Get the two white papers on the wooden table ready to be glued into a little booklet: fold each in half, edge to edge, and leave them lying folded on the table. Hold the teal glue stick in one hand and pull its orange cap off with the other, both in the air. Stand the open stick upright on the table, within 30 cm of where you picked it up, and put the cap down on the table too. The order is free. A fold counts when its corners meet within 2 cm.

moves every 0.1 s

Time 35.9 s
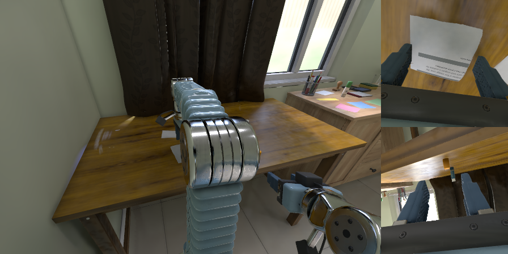C531 R564586321508550586400500509050e547538193 L496600371500600500460500592094e511538292

L505519499
L502515499
L500508499
L500503499
hold
hold
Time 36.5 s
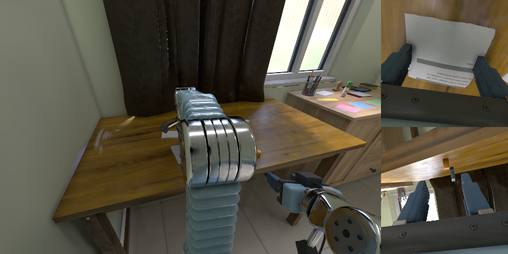C531 R564586321508550586400500509050e547538194 L497606371500600500462500593094e511538293

L500500499500500500490
L500500499500500500490
L500500499500500500490
L499500499500500500490
hold
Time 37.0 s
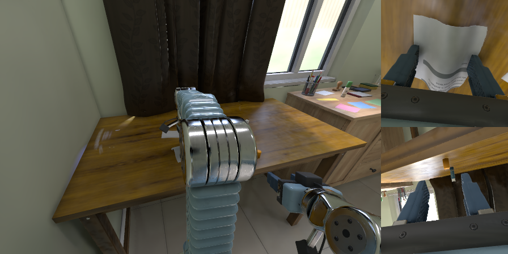C531 R564586321508550586400500509050e547538194 L497606371500600500463500593074e511538293

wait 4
L499497499
L499494499
L499494499
hold
hold
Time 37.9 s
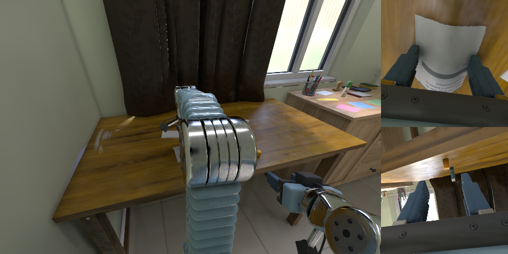C531 R564586321508550586400500509050e547538193 L497605371500600500462500593074e511538293

hold
L500497499501500500490
L500497499501500500490
L500497499500500500490
L499497499500500500490
L499497499500500500490
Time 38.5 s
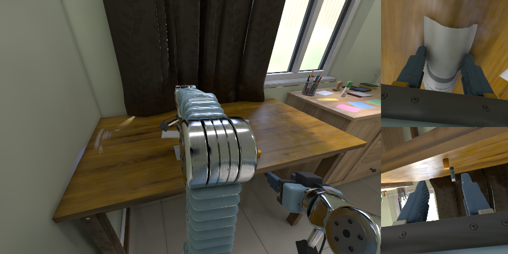C531 R564586321508550586400500509050e547538193 L497604371500600500462500593054e511538292

L499496499500500500490
L500497499500500500490
L500498499500500500490
L500499499500500500490
L499498499500500500490
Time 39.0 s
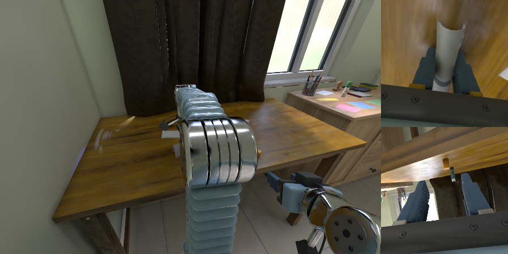C531 R564586321508550586400500509050e547538193 L497604371500600500462500593029e511538292

L499498499500500500490
L499498499500500500490
L500499499500500500491
L500499499500500500493
L500499499500500500495
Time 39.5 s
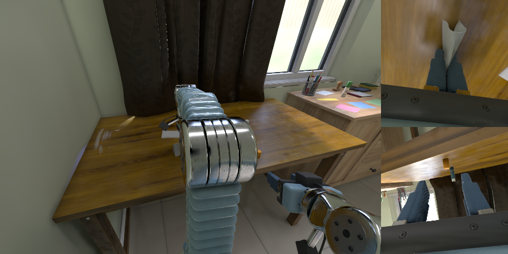C531 R564586321508550586400500509050e547538193 L497604371500600500462500593006e511538292

hold
hold
hold
hold
hold
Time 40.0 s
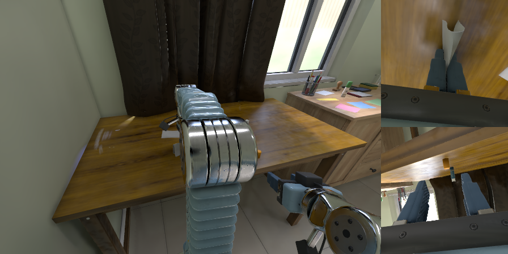C531 R564586321508550586400500509050e547538193 L497604371500600500462500593006e511538292

hold
hold
hold
hold
hold
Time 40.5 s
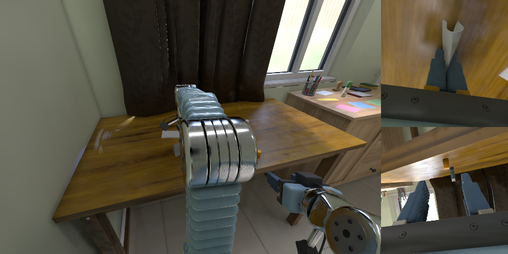C531 R564586321508550586400500509050e547538193 L497604371500600500462500593006e511538292

L499498499500500499540
L500498499500500499540
L500498499501500500540
L500499499501500500528
hold
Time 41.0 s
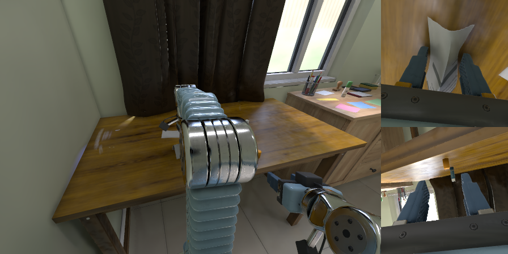C531 R564586321508550586400500509050e547538193 L497604371500600500462500593056e511538292

hold
L500497500
L506491502
L513484505
L519479506
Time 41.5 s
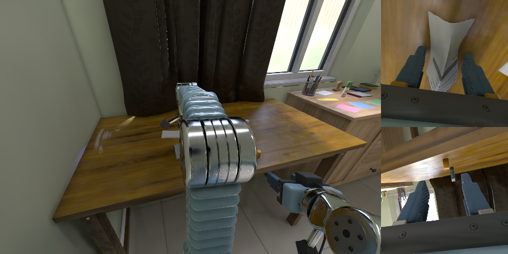C531 R564586321508550586400500509050e547538193 L499601372500600500462500593056e510538292

L519478507
L514484504
hold
hold
hold
L499498499500500500460
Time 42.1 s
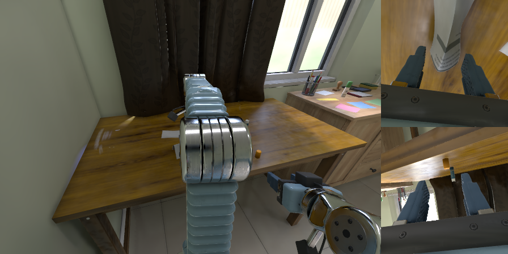C531 R564586321508550586400500509050e547538193 L505596374500600500462500593056e510538294

L499498499500500500460
L499498499500500500460
L500499499500500500460
hold
hold
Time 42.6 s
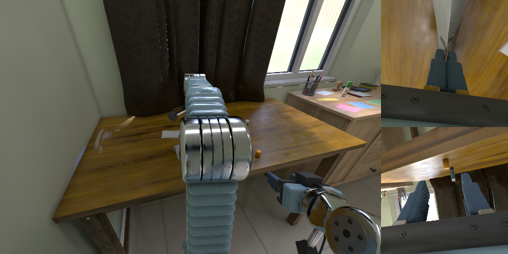C531 R564586321508550586400500509050e547538193 L505596374500600500462500593002e510538294

L499498499
hold
hold
hold
L500498499500500500540
